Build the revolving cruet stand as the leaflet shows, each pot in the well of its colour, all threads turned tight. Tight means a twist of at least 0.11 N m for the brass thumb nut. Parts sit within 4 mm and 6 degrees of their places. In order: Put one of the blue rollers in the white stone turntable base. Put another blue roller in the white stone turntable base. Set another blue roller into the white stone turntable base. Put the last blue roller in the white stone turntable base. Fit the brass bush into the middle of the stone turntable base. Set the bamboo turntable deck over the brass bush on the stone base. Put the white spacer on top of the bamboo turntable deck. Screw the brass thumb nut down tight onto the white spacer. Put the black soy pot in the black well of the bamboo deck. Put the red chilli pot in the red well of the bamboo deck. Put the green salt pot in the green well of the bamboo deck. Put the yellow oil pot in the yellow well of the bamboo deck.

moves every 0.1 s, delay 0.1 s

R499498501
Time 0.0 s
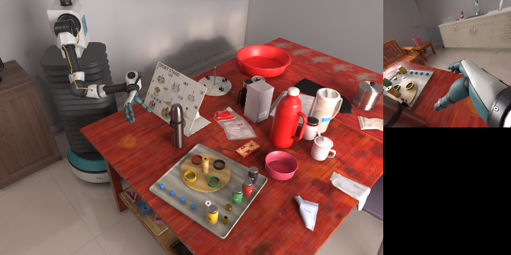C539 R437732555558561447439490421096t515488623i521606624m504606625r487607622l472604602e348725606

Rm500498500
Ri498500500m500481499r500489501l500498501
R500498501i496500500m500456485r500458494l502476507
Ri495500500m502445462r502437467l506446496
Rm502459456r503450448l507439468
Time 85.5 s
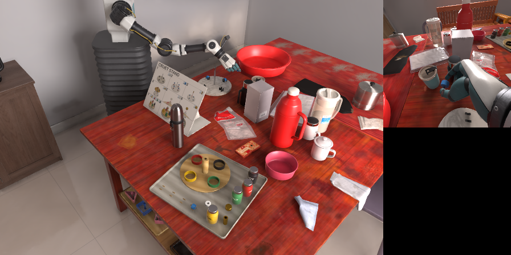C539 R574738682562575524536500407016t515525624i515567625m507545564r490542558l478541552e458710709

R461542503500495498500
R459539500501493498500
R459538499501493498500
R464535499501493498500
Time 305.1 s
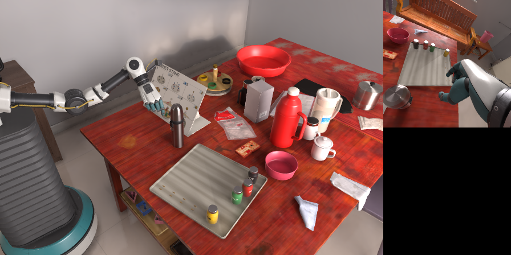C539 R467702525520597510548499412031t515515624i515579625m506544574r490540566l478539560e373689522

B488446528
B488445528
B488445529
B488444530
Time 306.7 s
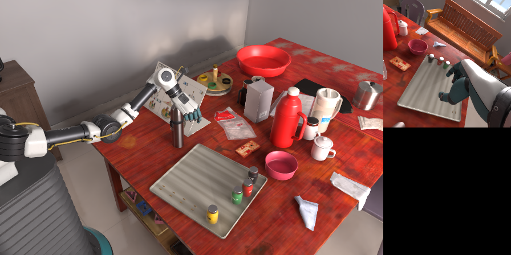C539 R504702510516597516574499433031t515515624i515579625m506544574r490540566l478539560e417689477

B489452525
B490453524
B490455524
B491456523
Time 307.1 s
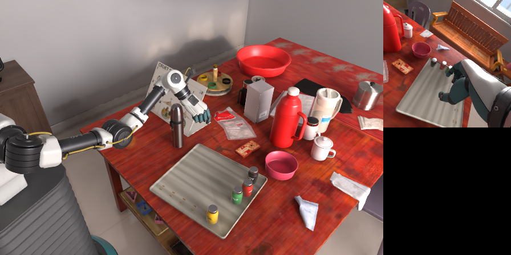C539 R513702508514597517578499438031t515515624i515579625m506544574r490540566l478539560e429689469

B491458522
B491460521
B491462520
B492464519
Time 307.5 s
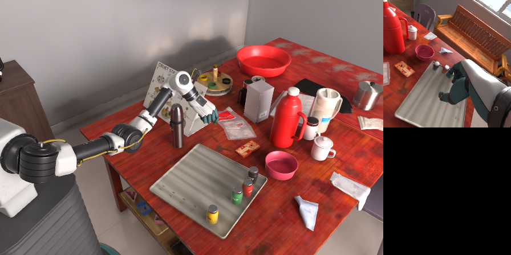C539 R521703508513597518582499443031t515515624i515579625m506544574r490540566l478539560e439689463

B492467517
B493469516
B494472515
B494474514
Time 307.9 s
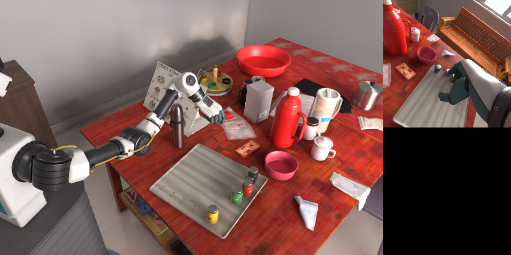C539 R527702507512597519585499447031t515515624i515579625m506544574r490540566l478539560e448689459

B494476513
B495479511
B496482510
B496484508
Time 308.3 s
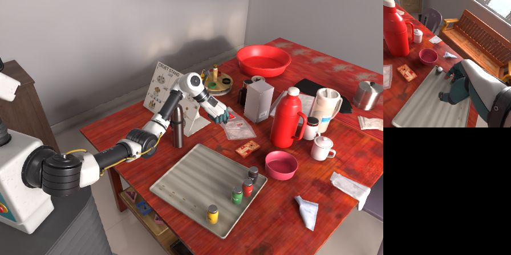C539 R531702507512597519587499450031t515515624i515579625m506544574r490540566l478539560e454689456

B497487507
B498490505
B498493504
B499495502
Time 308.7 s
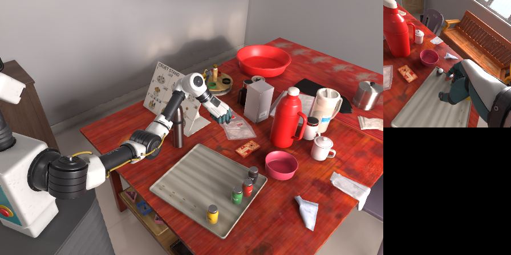C539 R534703508511597519588499452031t515515624i515579625m506544574r490540566l478539560e458689454

hold
hold
hold
hold
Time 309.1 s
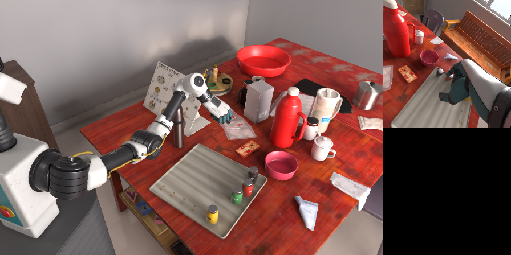C539 R534702508511597519588499452031t515515624i515579625m506544574r490540566l478539560e459689454

hold
hold
R506508493502499499500
R514518487504497498500
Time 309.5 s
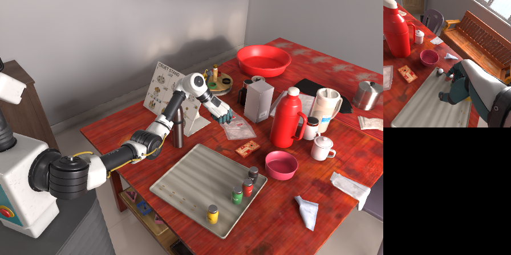C539 R534703508511597520588499452031t515515624i515579625m506544574r490540566l478539560e459689454

R523531480506495497500
R528536477508494496500
R531540475509494496500
R531539475510494496500
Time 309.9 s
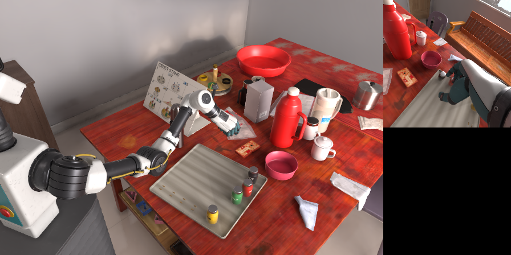C539 R544715500514595529591500458031t515515624i515579625m506544574r490540566l478539560e463701444

R531540474510494496500
R531541474510494496500
R531540474510494496500
R532540475510494496500
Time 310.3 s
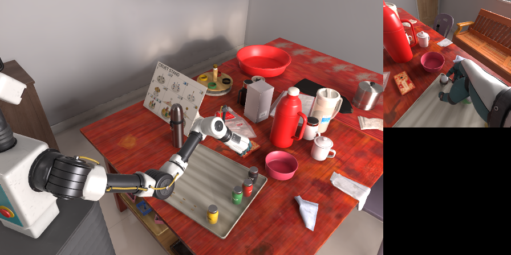C539 R557732491515589542594500466031t515515624i515579625m506544574r490540566l478539560e470711426

R531539475509494497500
R529537477509495497500
R522528481507496498500
R515520486505497498500
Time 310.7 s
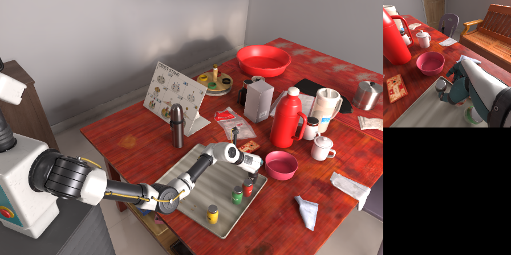C539 R569747483515583554596500473031t515515624i515579625m506544574r490540566l478539560e474714413

R507508493
hold
hold
hold
hold
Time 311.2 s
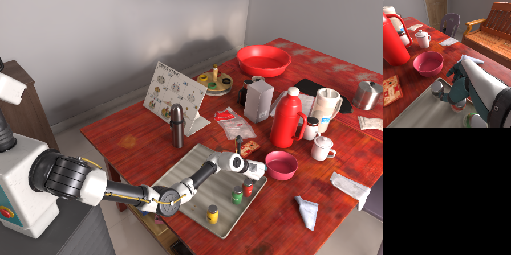C539 R573751480515581557597500475031t515515624i515579625m506544574r490540566l478539560e476714410

R500506505
R501513511
R501517515
R501516514
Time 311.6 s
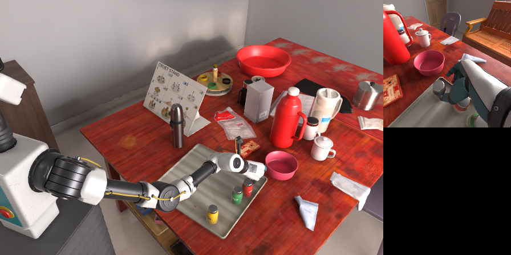C539 R573755483515581557597500475031t515515624i515579625m506544574r490540566l478539560e475713414

R501514511
R500511509
hold
R497500501
